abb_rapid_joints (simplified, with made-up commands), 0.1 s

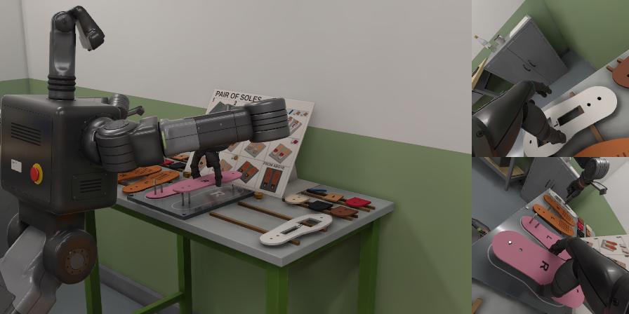R joints 108 41 -106 105 117 -47 -39, 451 -64 68, 4 0 -100, 0 100 0, 74, tips 15 3 125, 23 91 125, 6 92 125, -11 42 56, -22 41 51. L joints 85 67 -81 112 57 -115 128, 435 424 45, 0 0 -100, 0 -100 0, 90, tips 15 6 124, 24 -100 125, 6 -100 125, -10 -40 66, -21 -39 60. Torso joints 216. Base. Camera -690 -1274 582, 70 67 -26, 69 -72 -1
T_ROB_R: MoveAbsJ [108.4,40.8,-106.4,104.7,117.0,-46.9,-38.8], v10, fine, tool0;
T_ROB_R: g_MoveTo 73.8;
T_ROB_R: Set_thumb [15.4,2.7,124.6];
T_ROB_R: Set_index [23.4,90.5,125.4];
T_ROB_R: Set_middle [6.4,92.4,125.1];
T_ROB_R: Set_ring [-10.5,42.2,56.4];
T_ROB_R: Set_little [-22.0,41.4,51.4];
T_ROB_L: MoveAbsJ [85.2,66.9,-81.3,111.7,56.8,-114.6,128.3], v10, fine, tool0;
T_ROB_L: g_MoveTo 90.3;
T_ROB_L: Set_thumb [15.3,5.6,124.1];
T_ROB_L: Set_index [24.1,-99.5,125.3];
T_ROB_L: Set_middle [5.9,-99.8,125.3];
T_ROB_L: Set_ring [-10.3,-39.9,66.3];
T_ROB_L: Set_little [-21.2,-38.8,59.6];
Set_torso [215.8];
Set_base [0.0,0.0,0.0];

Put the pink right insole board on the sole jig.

T_ROB_R: MoveAbsJ [108.1,40.8,-106.5,104.7,116.8,-46.7,-38.8], v30, fine, tool0;
T_ROB_R: g_MoveTo 58.9;
T_ROB_R: Set_thumb [15.7,23.1,123.8];
T_ROB_R: Set_index [22.8,83.5,126.2];
T_ROB_R: Set_middle [6.4,79.6,124.2];
T_ROB_R: Set_ring [-10.2,42.1,56.9];
T_ROB_R: Set_little [-21.7,41.4,51.5];
T_ROB_L: g_MoveTo 90.9;
T_ROB_L: Set_thumb [15.2,6.3,124.6];
T_ROB_L: Set_middle [5.9,-99.6,125.3];
T_ROB_L: Set_ring [-10.3,-40.0,66.7];
T_ROB_L: Set_little [-20.9,-38.7,59.5];
Set_base [0.0,-0.1,0.0];
